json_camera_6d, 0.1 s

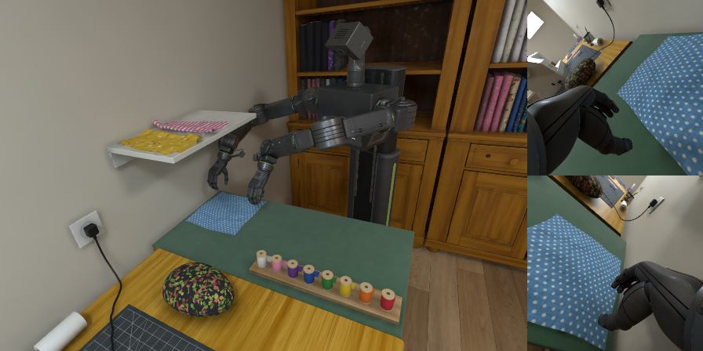R -191 43 1278, 8 90 44, -64 38 -67, 45, tips 12 10 104, 17 68 105, 3 68 105, -11 69 102, -23 71 92. L -26 91 1137, 8 90 44, 60 -39 70, 46, tips 13 -10 105, 18 -68 105, 3 -69 105, -11 -69 102, -24 -71 92. Base. Camera 673, -9 -89 -45
{"right": {"position": [-0.191, 0.043, 1.278], "rotation": [0.761, 0.230, -0.607, -0.644, 0.378, -0.665], "gripper": 0.045, "thumb": [0.012, 0.010, 0.104], "index": [0.017, 0.068, 0.105], "middle": [0.003, 0.068, 0.105], "ring": [-0.011, 0.069, 0.102], "little": [-0.023, 0.071, 0.092]}, "left": {"position": [-0.026, 0.091, 1.137], "rotation": [-0.796, -0.207, 0.569, 0.601, -0.391, 0.697], "gripper": 0.046, "thumb": [0.013, -0.010, 0.105], "index": [0.018, -0.068, 0.105], "middle": [0.003, -0.069, 0.105], "ring": [-0.011, -0.069, 0.102], "little": [-0.024, -0.071, 0.092]}, "base": [0.000, 0.000, 0.000]}

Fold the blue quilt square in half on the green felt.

{"right": {"position": [-0.215, 0.082, 1.256], "rotation": [0.778, 0.218, -0.590, -0.623, 0.393, -0.676], "gripper": 0.046, "thumb": [0.012, 0.009, 0.104], "index": [0.017, 0.068, 0.105], "middle": [0.004, 0.068, 0.105], "ring": [-0.011, 0.069, 0.102], "little": [-0.023, 0.071, 0.092]}, "left": {"position": [-0.059, 0.116, 1.156], "rotation": [-0.817, -0.198, 0.542, 0.571, -0.408, 0.712], "gripper": 0.046, "thumb": [0.013, -0.011, 0.105], "index": [0.017, -0.067, 0.105], "middle": [0.003, -0.069, 0.105], "ring": [-0.010, -0.068, 0.102], "little": [-0.023, -0.071, 0.092]}, "base": [0.000, 0.000, 0.000]}
